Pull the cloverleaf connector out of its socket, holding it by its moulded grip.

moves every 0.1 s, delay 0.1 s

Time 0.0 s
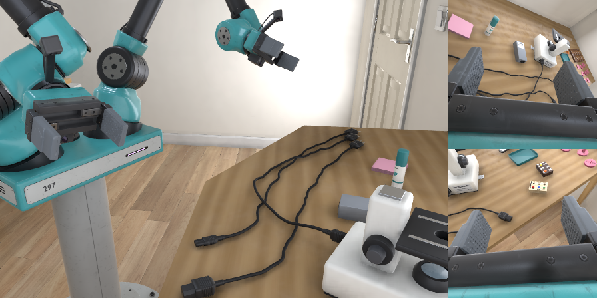C523 R451549375568532434433488426094 L542541499569522431446453431094

hold
R506501502501500501500
R515503506502500501500
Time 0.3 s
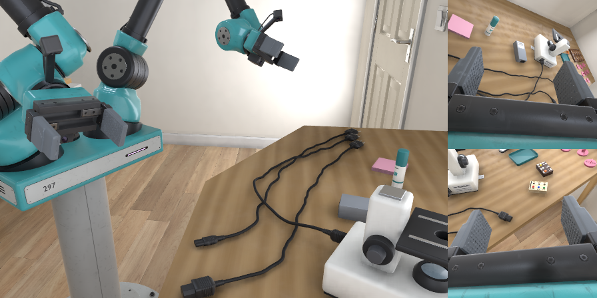C523 R451549375568532434433488426094 L542541499569522431446453431094

R526506510503499502500
R535508513504499503500
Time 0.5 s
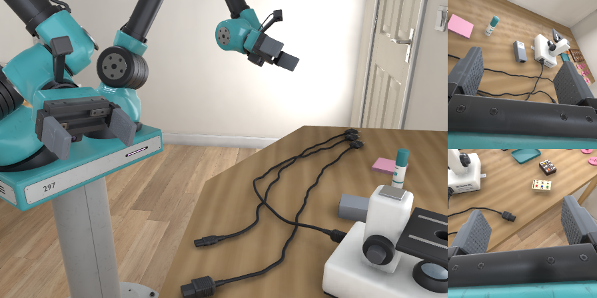C523 R455550377567534434434489426094 L542541499569522431446453431094

R542510515505499503500
R547511517505499504500
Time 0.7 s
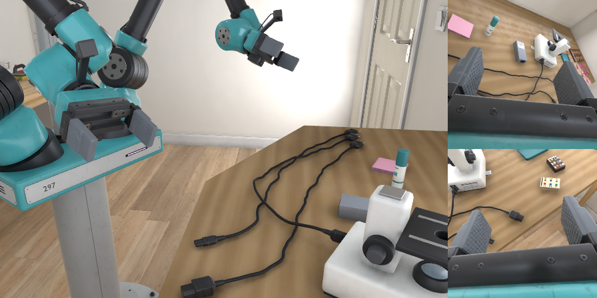C523 R464551380567537436434489425094 L542541499569523431446453431094

R549512518505499504500
R550513518506499504490
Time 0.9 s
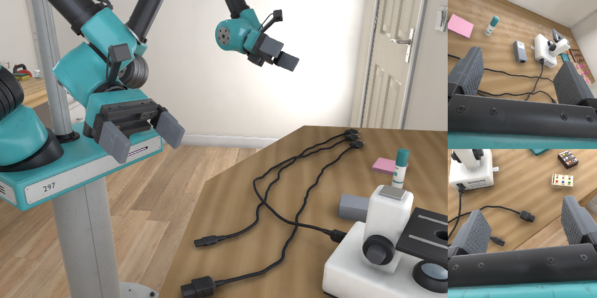C523 R474554384566542438435490424094 L542541499569523431446453430094

R549514516506499504500
R550514516506499504484
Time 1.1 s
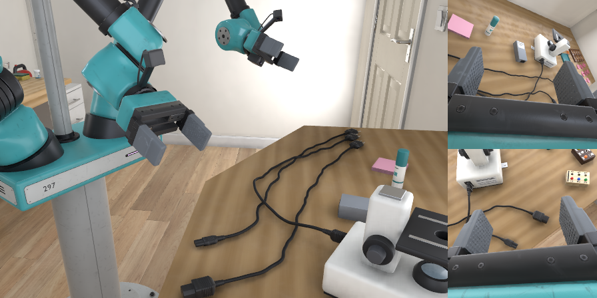C523 R485557387565547440436492424085 L542541499569523431446453430094

R549515515506499504500
R549516514505499504488
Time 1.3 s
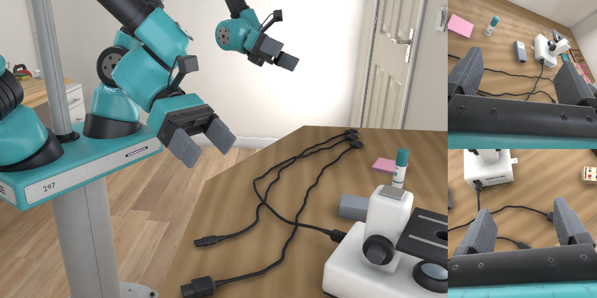C523 R496560390564551443436494423074 L542541499569523431446453430094

R548518512505499504500
R548519511506498504491
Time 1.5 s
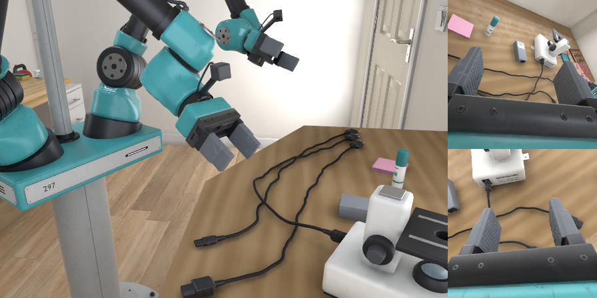C523 R508564393563555445437494423063 L542541499569523431446453430094

R548521509506498504500
R546523507506499504500
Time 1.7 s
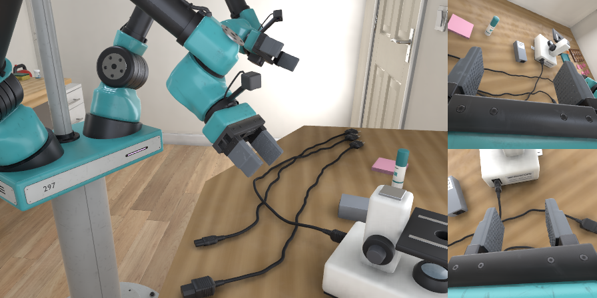C523 R518568396561560448438496422056 L542541499569523431446453430094

R542525503505499504500
R536524500504499503500
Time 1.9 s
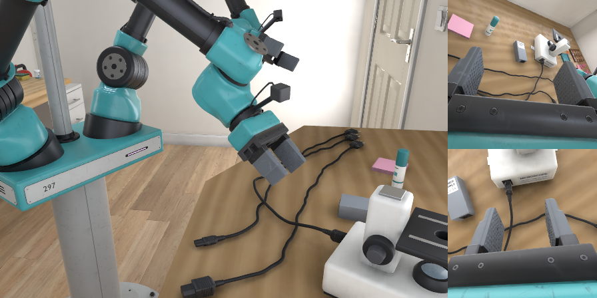C523 R529574397559564451438497421056 L542541499569523431446453430094

R528522497504499502500
R520519495503499502500
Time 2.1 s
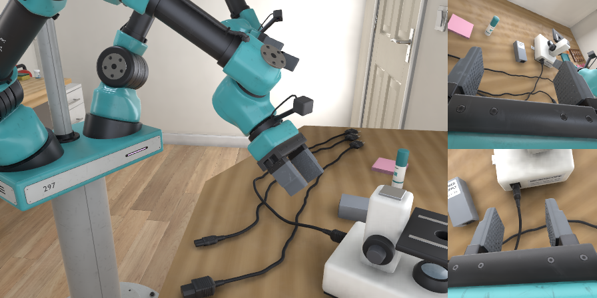C523 R536579397558567454439498421056 L542541499569523431446453430094

R513515494502499501500
R508511495502500501500
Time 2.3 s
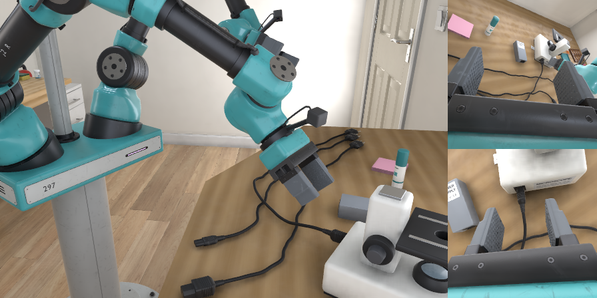C523 R540583396558569455439499420056 L542541499569523431446453431094

R504507496
hold
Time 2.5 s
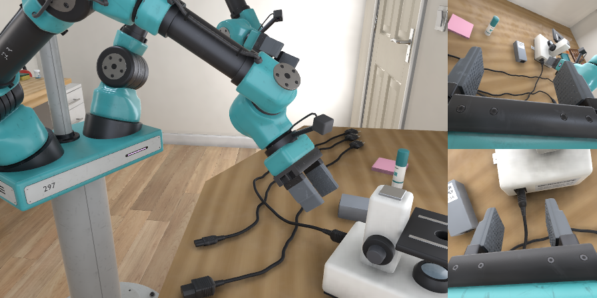C523 R542585395557570456439500421056 L542541499569523431446453431094

hold
R500501500
R502507499
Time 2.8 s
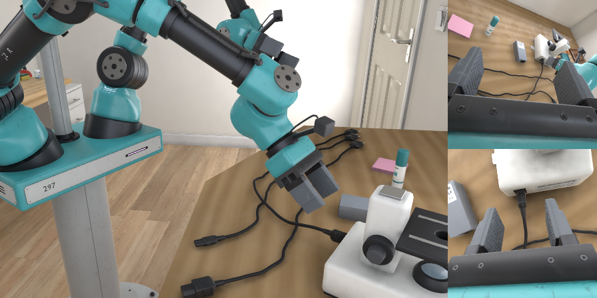C523 R542585394557570456439500421056 L542541499569522431446453431094

R504513499
R506517498500499500500
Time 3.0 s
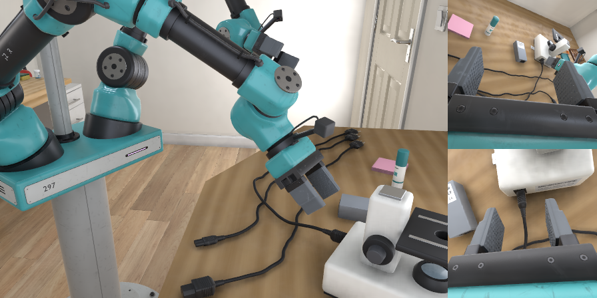C523 R542586394557570456439500421056 L542541499569522431446453431094

R508518497500499500491
R509520496
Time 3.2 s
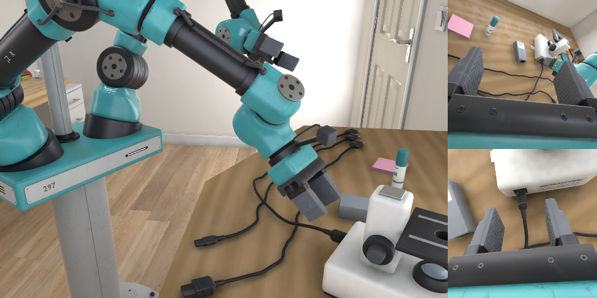C523 R543590394557570457440500420056 L542541499569522431446453431094

R509520495500500500480
R508518495
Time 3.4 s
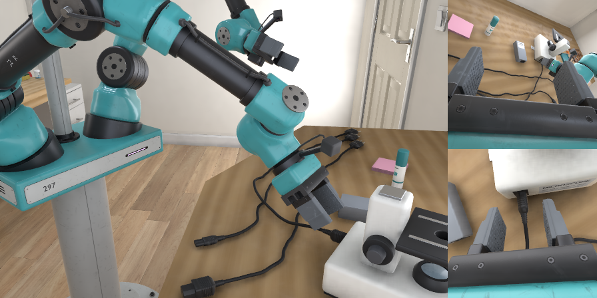C523 R545594393557570457440500420047 L542541499569522431446453431094

R506513496500500499496
R505510496
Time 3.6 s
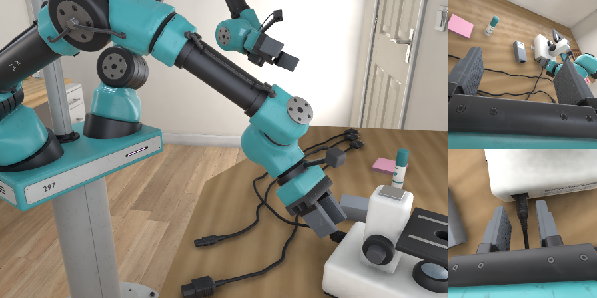C523 R547598392557570457440500420035 L542541499569523431446453431094

R504507497
R503504499
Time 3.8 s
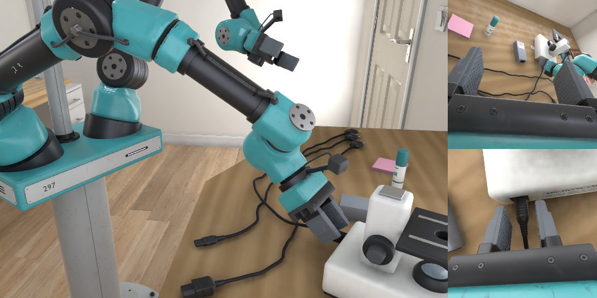C523 R548601391558569457440500420034 L542541499569522431446453431094

hold
hold
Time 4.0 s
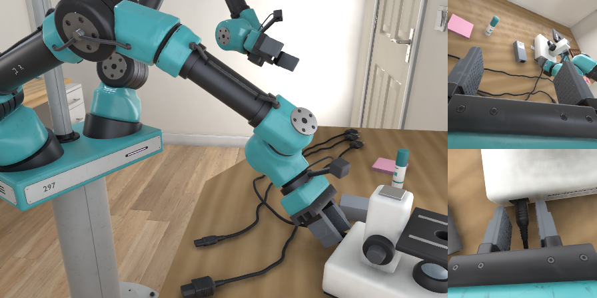C523 R549602391558569457440500420034 L542541499569522431446453431094

R499499500500500500466
hold
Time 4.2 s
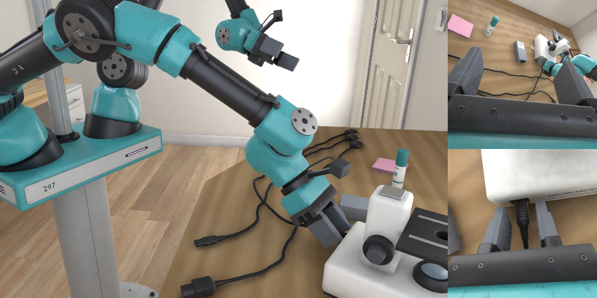C523 R549602391558569457440500420034 L542541499569522431446453431094

R500500500
hold
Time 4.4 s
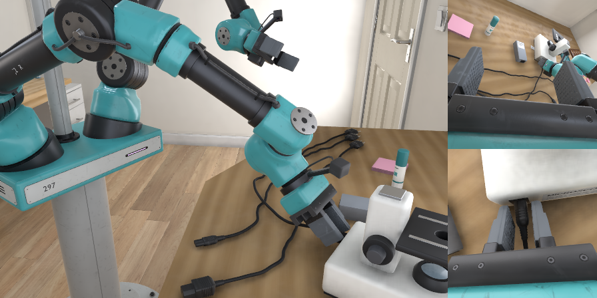C523 R549601391558569457440500420021 L542541499569522431446453431094

hold
hold
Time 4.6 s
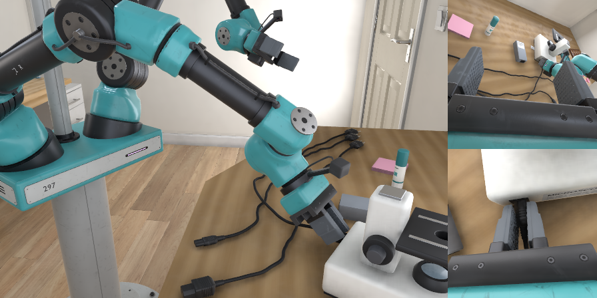C523 R549601391558569457440500420015 L542541499569522431446453431094

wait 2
R498500501
R496500503
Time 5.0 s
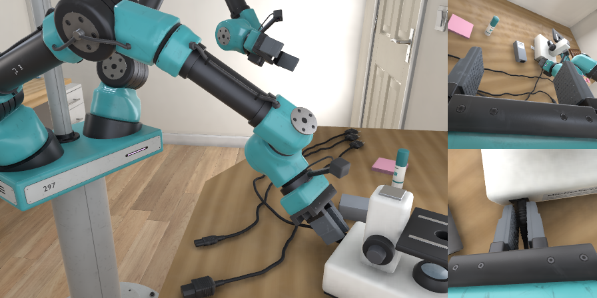C523 R549601391558569457440500420015 L542541499569522431446453431094

R493500505
R489500508
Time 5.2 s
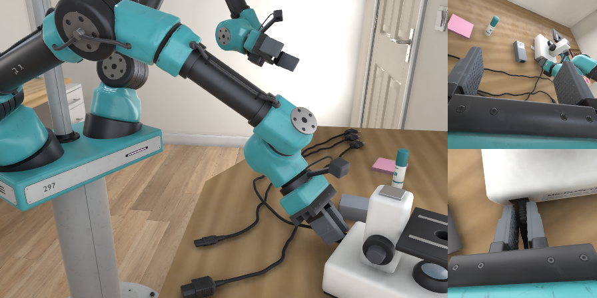C523 R549601391558569457440501420015 L542541499569523431446453431094

R487500510
R487500509501500502500
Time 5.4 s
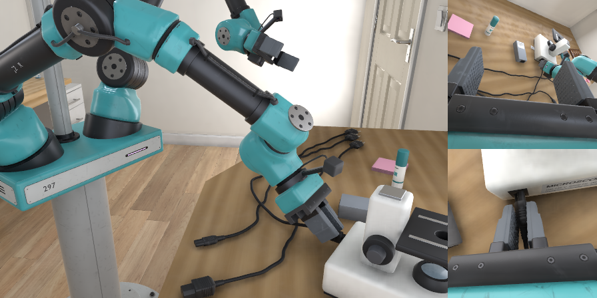C523 R546601393558569457440500420015 L542541499569522431446453431094

R487503509503500505500
R488505509505500507500
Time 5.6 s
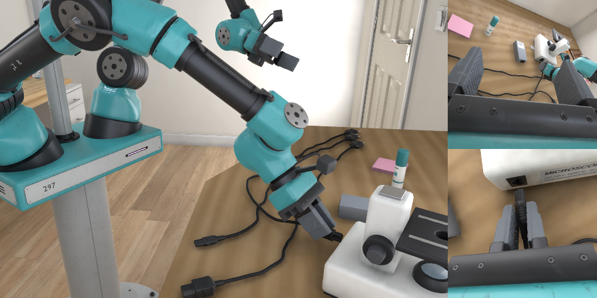C523 R543602395557571458440500420015 L542541499569522431446453431094

R491507507505500507500
R494507504505500506500
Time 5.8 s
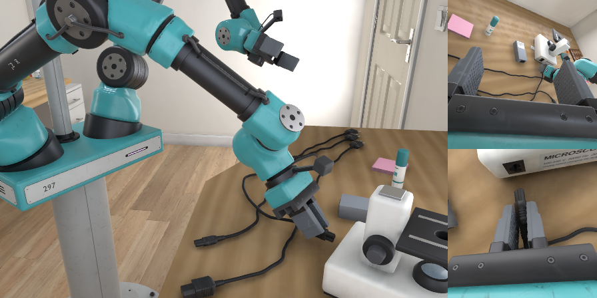C523 R541603397553575460440500420015 L542541499569522431446453431094

R497505502
hold
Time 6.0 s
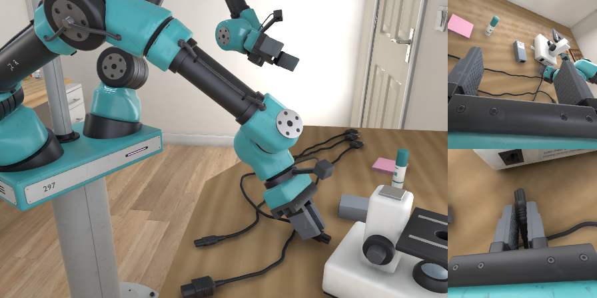C523 R540604397549579463440500420015 L542541499569522431446453431094

hold
hold
R500501500
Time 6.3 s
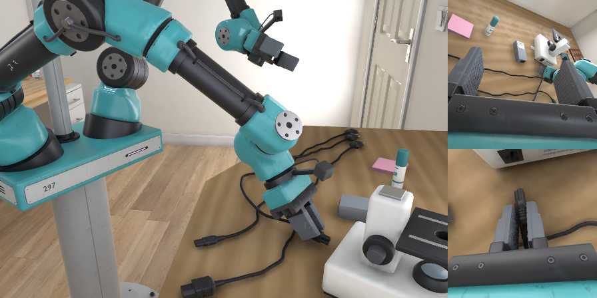C523 R540605398550579463440500420015 L542541499569522431446453431094

R500503500
R500505500
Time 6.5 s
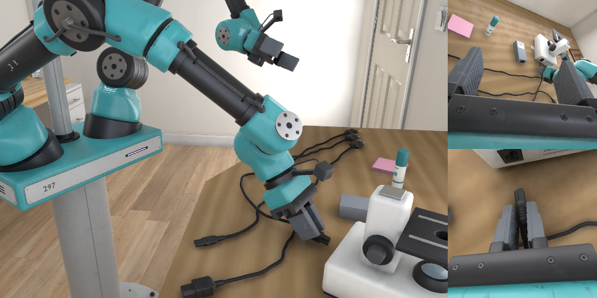C523 R540605398550579463440500420015 L542541499569522431446453431094

R500506500
R500506500
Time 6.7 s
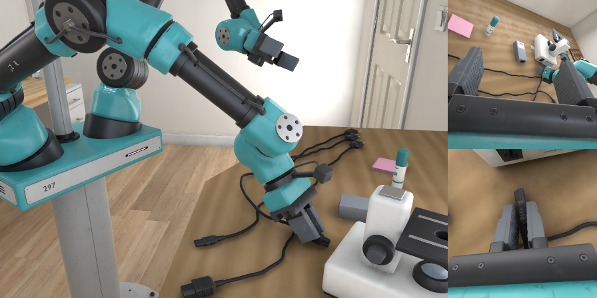C523 R540606398550579463440500420015 L542541499569522431446453431094

R500500500
hold
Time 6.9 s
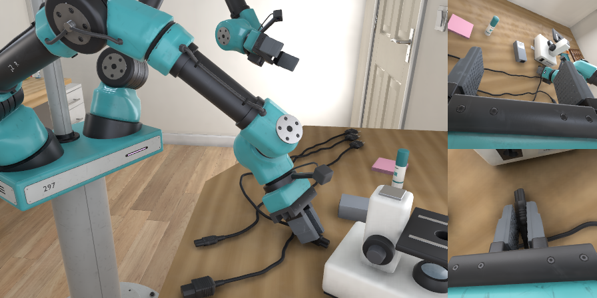C523 R540606398549579463440500420015 L542541499569522431446453431094

hold
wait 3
R500500500500500500521
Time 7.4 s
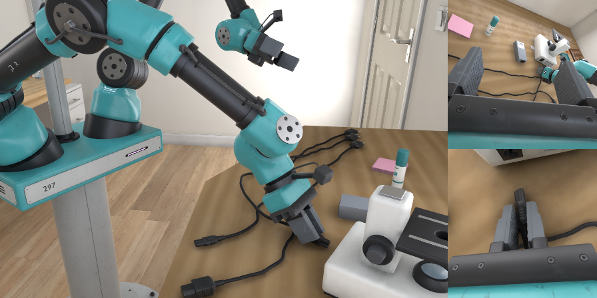C523 R540606398550579463440500420015 L542541499569522431446453431094

hold
hold
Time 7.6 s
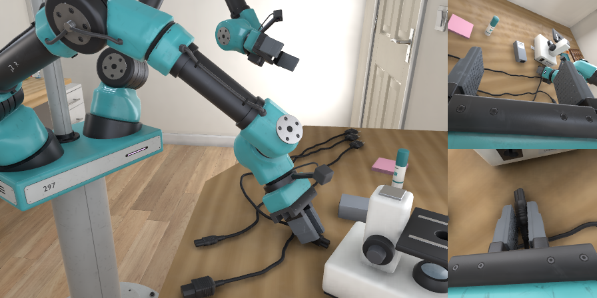C523 R540606398550579463440500420021 L542541499569522431446453431094

hold
hold
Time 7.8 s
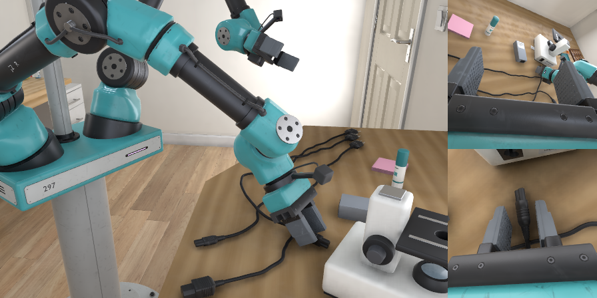C523 R540606398550579463440500420036 L542541499569522431446453431094

R499494500
R497486502499500499508
